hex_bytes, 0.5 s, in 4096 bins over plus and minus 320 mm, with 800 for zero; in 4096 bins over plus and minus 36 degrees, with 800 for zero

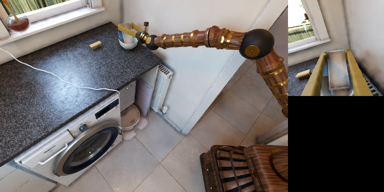R -73 687 1132, -58 18 79, 81 12 57, 84. Camera 1712, 7 81 59, 100 -9 0

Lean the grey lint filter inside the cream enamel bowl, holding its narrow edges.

802800801800800800425
